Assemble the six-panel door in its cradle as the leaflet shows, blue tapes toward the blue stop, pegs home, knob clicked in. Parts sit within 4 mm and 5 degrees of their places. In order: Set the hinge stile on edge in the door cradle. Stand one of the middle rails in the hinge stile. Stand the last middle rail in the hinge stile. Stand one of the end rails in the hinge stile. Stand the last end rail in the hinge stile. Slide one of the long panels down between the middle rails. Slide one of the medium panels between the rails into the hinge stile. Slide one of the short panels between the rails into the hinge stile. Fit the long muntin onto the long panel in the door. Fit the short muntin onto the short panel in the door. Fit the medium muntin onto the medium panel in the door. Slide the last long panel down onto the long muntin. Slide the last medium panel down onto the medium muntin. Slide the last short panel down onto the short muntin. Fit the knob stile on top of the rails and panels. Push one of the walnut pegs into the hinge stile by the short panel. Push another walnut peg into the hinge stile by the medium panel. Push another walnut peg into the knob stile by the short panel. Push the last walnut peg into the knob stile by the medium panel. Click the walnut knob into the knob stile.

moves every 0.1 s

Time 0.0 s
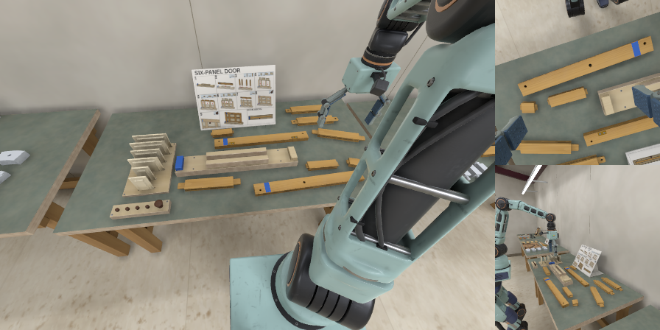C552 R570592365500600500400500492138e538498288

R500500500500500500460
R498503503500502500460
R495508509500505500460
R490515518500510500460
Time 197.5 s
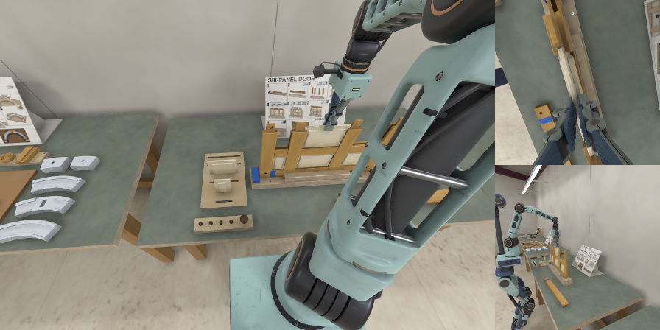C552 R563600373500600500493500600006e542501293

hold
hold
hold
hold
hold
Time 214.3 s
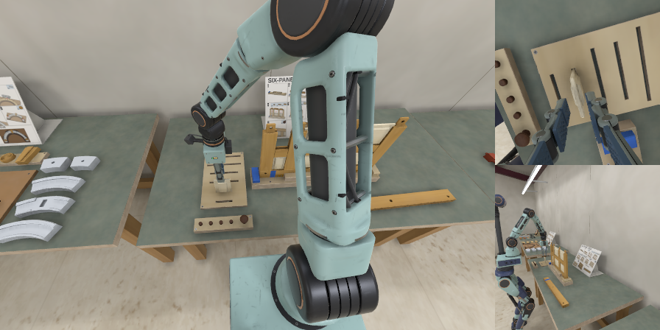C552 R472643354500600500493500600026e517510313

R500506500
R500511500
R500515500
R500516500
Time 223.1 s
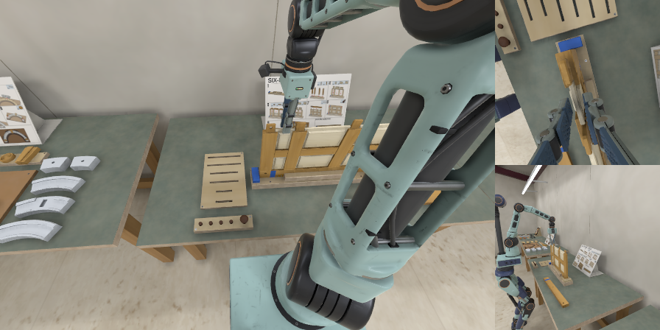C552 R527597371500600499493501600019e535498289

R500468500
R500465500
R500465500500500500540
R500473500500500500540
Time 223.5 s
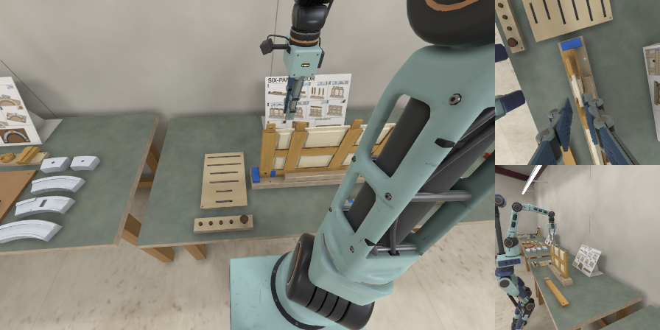C552 R528584371500600499493501600019e533497285

R500481501500500500540
R500491501499500500539
hold
hold
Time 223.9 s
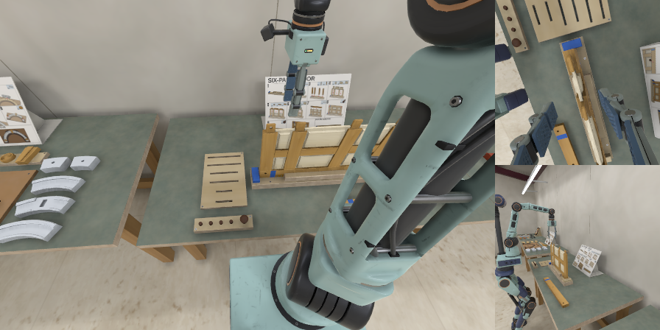C552 R528577371500600499493501600068e533497285

hold
hold
hold
B497499500
B489496500
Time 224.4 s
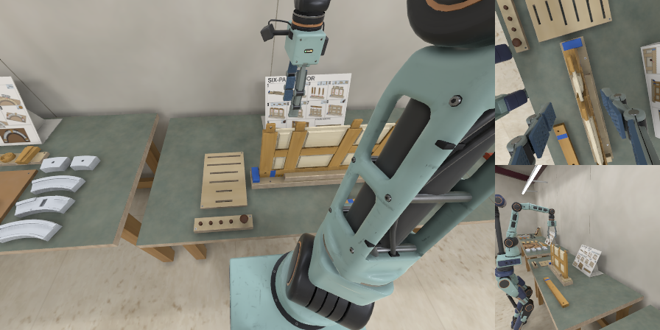C552 R528577371500600498493502600068e533497285

B478491500
B466487500
B456483500
B449480500
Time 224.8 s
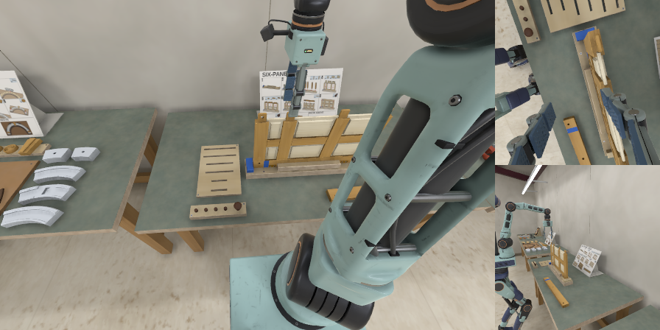C552 R528577371500600498493502600068e532497288

B444478500
B440477500
B440477500
B444478501
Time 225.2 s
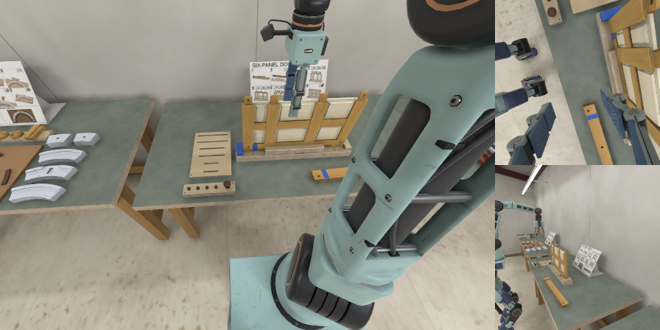C552 R528577371500600499493501600068e532497288

B448480501
B456483500
B464486500
B474490500
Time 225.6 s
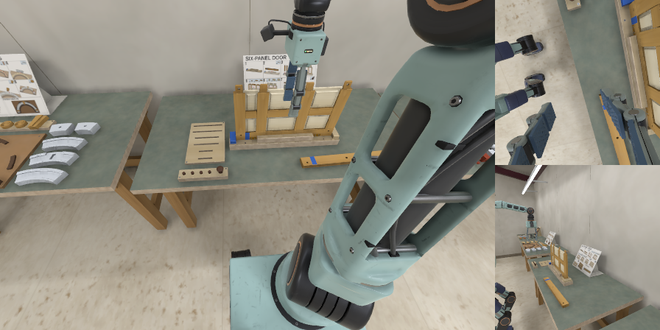C552 R527577371500600499493501600068e532497287

B485494500
hold
hold
hold
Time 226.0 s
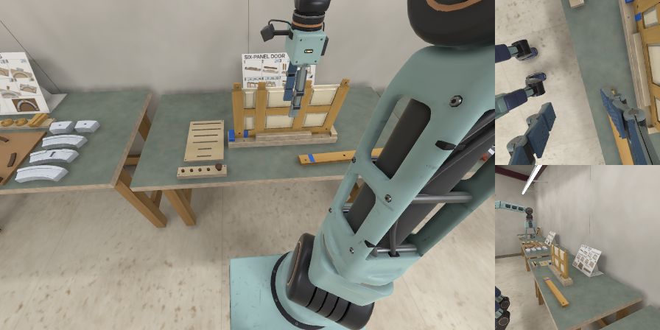C552 R528577371500600499493501600068e533497285

hold
hold
hold
R507506503
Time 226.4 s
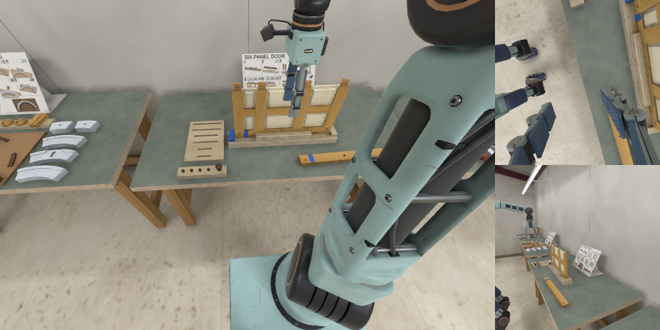C552 R528577371500600499493501600068e533497285

R516514506
R527524511
R535531515500499500500
R540534516
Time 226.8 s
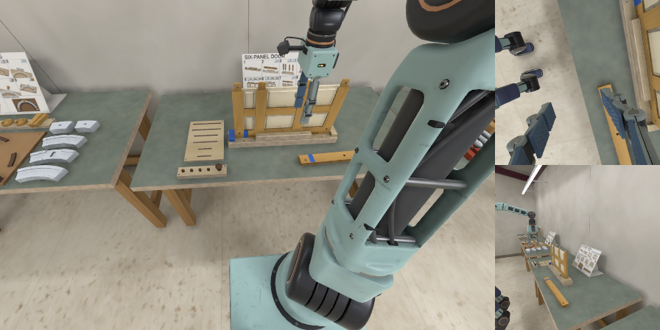C552 R540588376500600498492502600068e537499291

R540534516
R541535515
R541535515501499500500
R540534515
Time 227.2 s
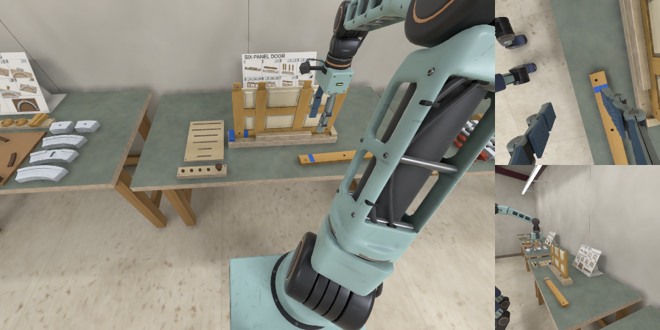C552 R558603383499600498491502600068e545504301

R540534514
R541535514e525519522
R540535514501499499500e525521521
R541536514e524523520
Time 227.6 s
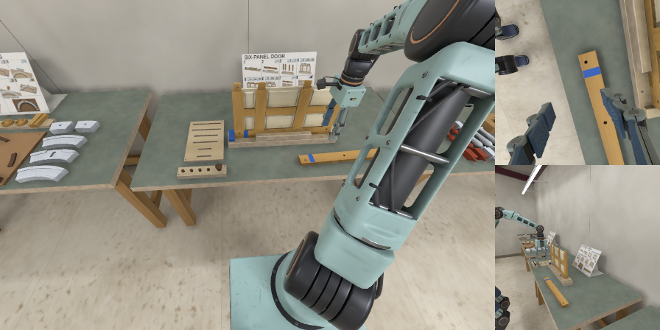C552 R573617388500600498491502600068e555513311

R540536513
R540535513
R540536512
R540537512501499500500
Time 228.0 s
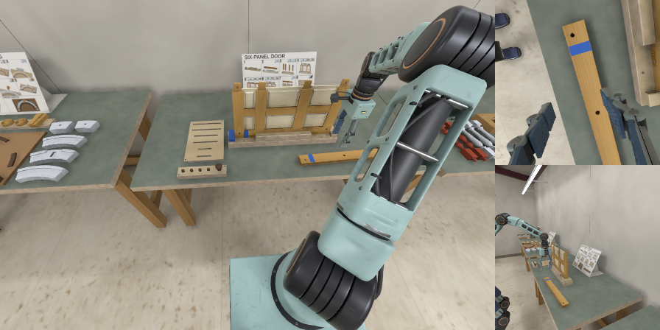C552 R593634395500600498490502600068e566525320

R540537512
R540537512
R539537512
R537536511
